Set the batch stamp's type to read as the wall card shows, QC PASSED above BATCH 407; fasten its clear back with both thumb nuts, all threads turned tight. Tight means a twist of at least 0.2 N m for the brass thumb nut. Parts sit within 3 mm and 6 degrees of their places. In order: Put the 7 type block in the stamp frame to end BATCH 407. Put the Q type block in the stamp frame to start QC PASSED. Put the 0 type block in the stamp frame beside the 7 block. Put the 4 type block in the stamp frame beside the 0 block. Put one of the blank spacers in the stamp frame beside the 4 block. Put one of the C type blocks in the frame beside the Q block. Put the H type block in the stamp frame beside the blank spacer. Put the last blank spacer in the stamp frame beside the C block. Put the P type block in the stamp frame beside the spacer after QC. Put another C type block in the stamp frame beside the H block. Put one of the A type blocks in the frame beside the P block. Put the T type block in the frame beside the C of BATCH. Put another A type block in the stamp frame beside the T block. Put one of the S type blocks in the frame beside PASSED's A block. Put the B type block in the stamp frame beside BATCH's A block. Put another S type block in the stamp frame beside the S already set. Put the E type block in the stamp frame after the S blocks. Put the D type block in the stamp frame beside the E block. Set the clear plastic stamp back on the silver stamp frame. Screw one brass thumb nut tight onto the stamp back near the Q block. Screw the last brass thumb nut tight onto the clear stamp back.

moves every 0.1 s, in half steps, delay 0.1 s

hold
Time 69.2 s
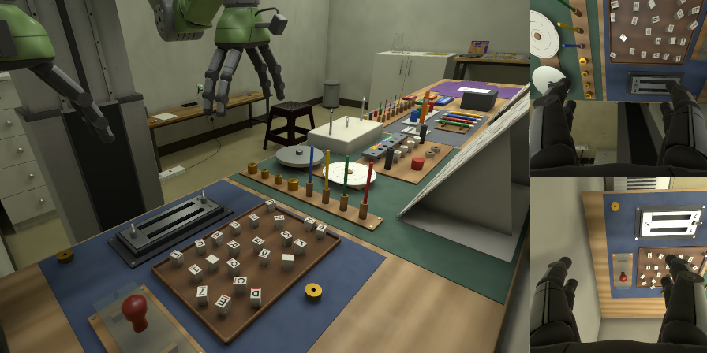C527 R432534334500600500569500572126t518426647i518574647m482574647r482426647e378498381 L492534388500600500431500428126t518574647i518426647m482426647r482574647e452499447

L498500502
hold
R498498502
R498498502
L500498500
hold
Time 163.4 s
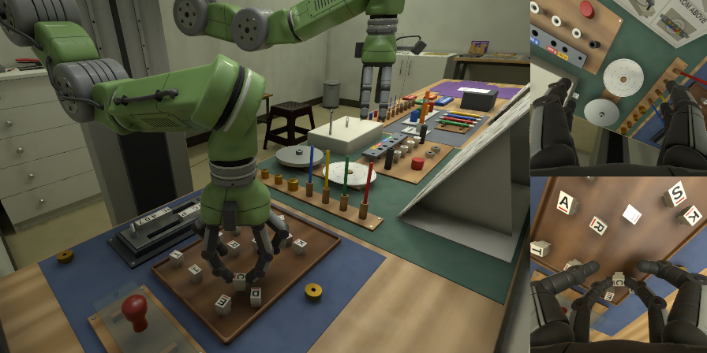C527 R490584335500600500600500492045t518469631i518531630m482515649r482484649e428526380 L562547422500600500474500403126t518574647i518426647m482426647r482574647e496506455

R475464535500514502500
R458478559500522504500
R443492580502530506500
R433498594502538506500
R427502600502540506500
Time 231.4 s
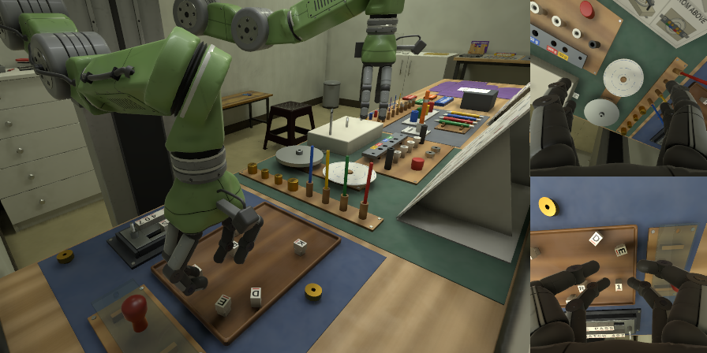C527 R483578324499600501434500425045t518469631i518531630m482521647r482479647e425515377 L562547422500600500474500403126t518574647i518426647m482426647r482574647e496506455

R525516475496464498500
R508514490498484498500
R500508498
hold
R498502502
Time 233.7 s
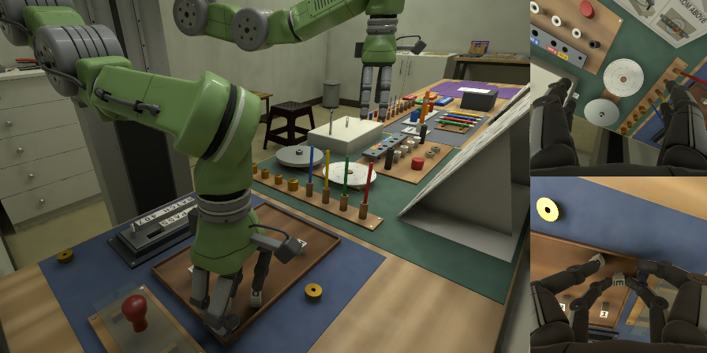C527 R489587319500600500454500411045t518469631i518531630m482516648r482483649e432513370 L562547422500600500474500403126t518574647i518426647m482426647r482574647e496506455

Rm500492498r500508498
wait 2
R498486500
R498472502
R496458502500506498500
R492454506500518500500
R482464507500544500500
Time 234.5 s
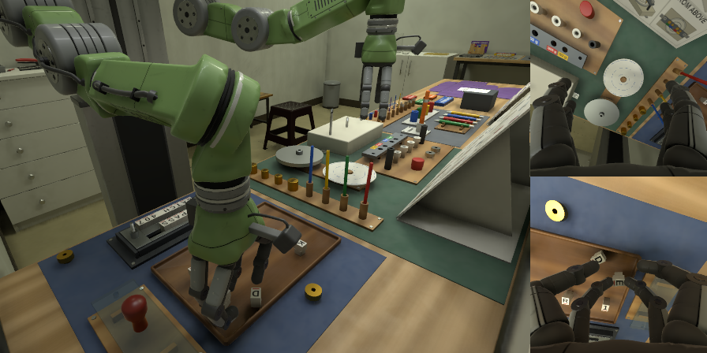C527 R489582319500600500452500412045t518469631i518531630m482515649r482484649e431512371 L562547422500600500474500403126t518574647i518426647m482426647r482574647e496506455

R472482513502570498500
R461494519502594498500
R455496523502608498500
R451500528502616498500
R451500532500618498500
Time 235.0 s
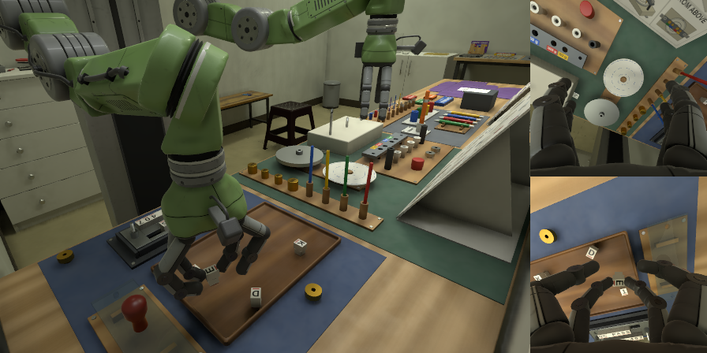C527 R482577323502600500409502459045t518469631i518531630m482515649r482484649e424517376 L562547422500600500474500403126t518574647i518426647m482426647r482574647e496506455

R451500536500618498500
R451500538500618498500
R453500542500618498500
R456500547500616498500
R458502549500616500500
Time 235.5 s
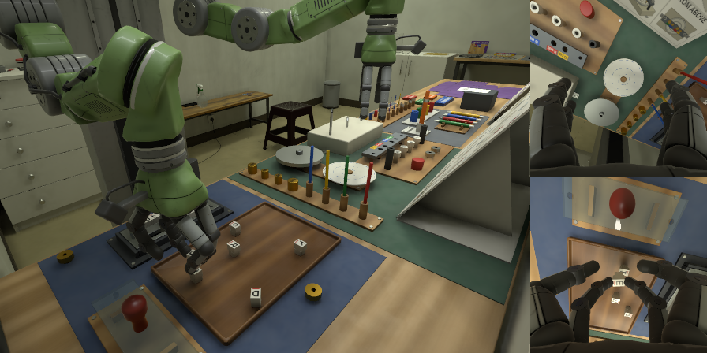C527 R469577332504600497419504559045t518469631i518531630m482515649r482484649e412525387 L562547422500600500474500403126t518574647i518426647m482426647r482574647e496506455

R460502551500618500500
R466500551498618500500
R470500553498618500500
R472500553498616500500
R476500551500616500500
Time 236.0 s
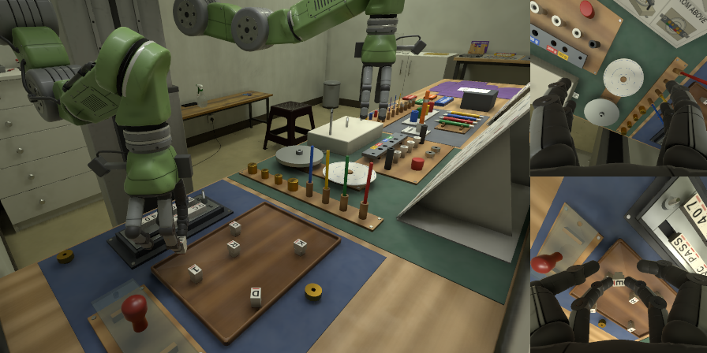C527 R460577345500600494510506599045t518469631i518531630m482515649r482484649e402530397 L562547422500600500474500403126t518574647i518426647m482426647r482574647e496506455

R480500547500618502500
R482500545500618502500
R485500544500618502500
R485500540500618502500
R487500536500618502500e494502506
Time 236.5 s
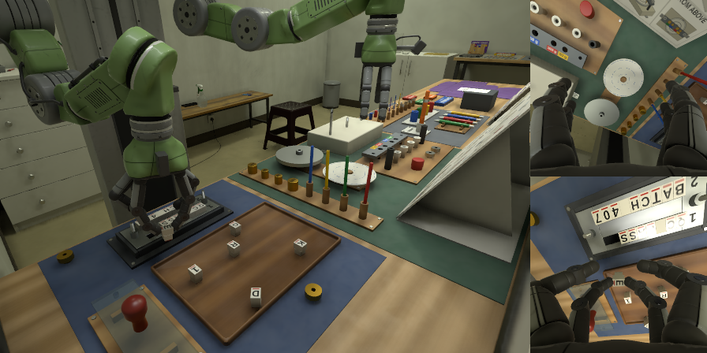C527 R455577357493600496591508542045t518469631i518531630m482515649r482484649e398533402 L562547422500600500474500403126t518574647i518426647m482426647r482574647e496506455

R489500532500616502500
R487500528502610502500
R487500522502598500500
R487502516502572500500
R492504510502544500500
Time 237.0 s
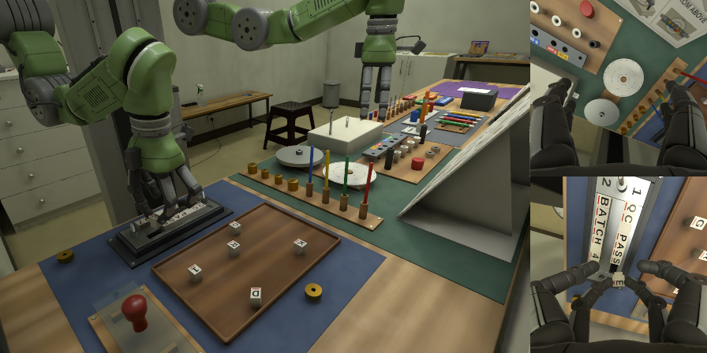C527 R452577365492600505585509447045t518469631i518531630m482515649r482484649e395535404 L562547422500600500474500403126t518574647i518426647m482426647r482574647e496506455

R496510504500520500500
R498516500500508500500
R498516500
R498512500
R498508502
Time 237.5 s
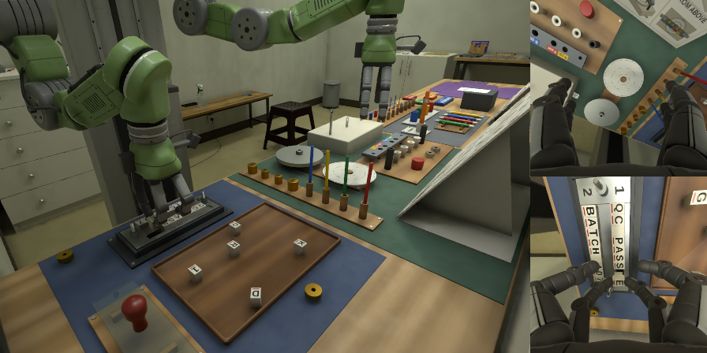C527 R451580366493599507571510431045t518469631i518531630m482515649r482484649e394537404 L562547422500600500474500403126t518574647i518426647m482426647r482574647e496506455

hold
hold
R498498500
hold
R502502504
R506504508
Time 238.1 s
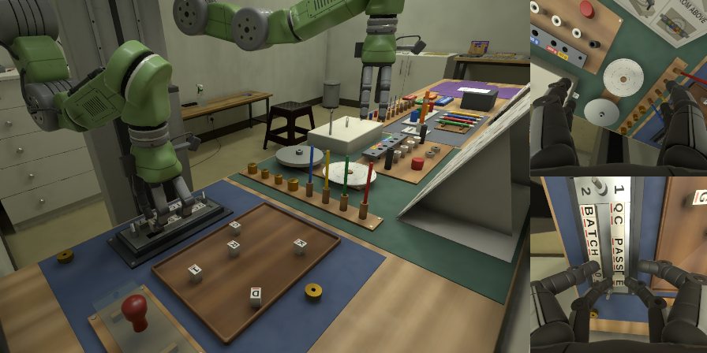C527 R451581366493600507572510431045t518469631i518531630m482515649r482484649e394537404 L562547422500600500474500403126t518574647i518426647m482426647r482574647e496506455

R504504506498498500500
R502504504
R500504502500500500500
hold
R498502500498500498500
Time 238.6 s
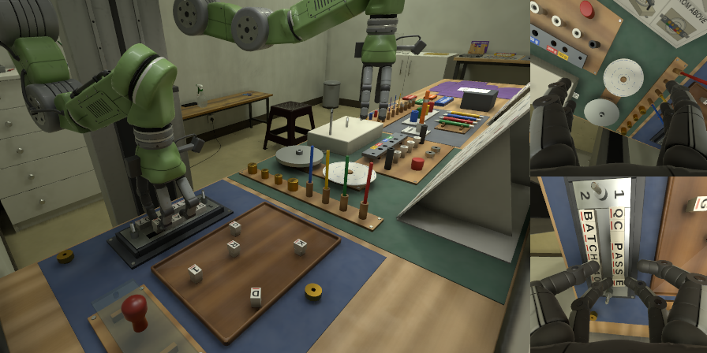C527 R453582367493600506572510431045t518469631i518531630m482515649r482484649e394538404 L562547422500600500474500403126t518574647i518426647m482426647r482574647e496506455

R498504500496500496500
R496506502494500494500
R494508504492500492500
R494508504492500492500
R496504504494500494500
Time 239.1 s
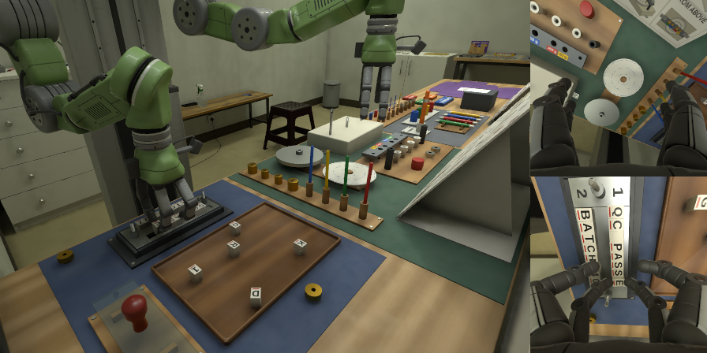C527 R452584368496600503572504431045t518469631i518531630m482515649r482484649e391538406 L562547422500600500474500403126t518574647i518426647m482426647r482574647e496506455

R498502502496500496500
R498500502
hold
hold
Rm500505500r500495500
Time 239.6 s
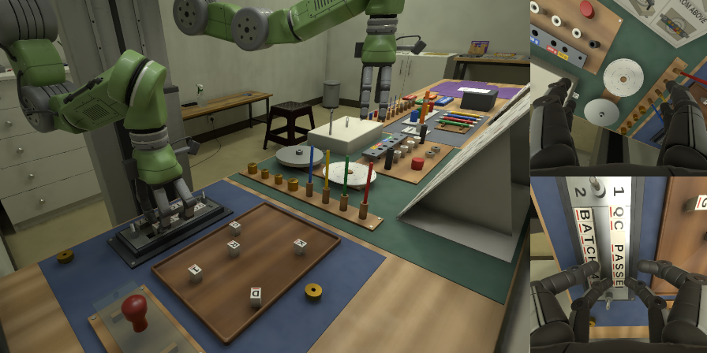C527 R452585368500600500572500431045t518469631i518531630m482515649r482484649e389539408 L562547422500600500474500403126t518574647i518426647m482426647r482574647e496506455

hold
Rm500505500
Rm500503499r500497499
Rm500501499r500498499
Rr500498499
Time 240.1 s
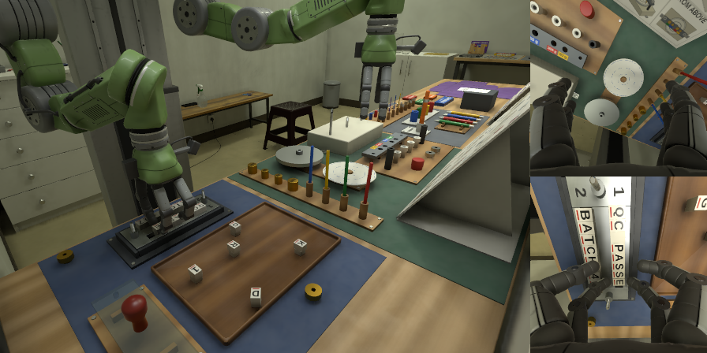C527 R452585368500600500572500431045t518469631i518531630m482520648r482480648e389539408 L562547422500600500474500403126t518574647i518426647m482426647r482574647e496506455

Rm500499500
Rr500499500
Rr500500501
Rr500502501
Rr500503501
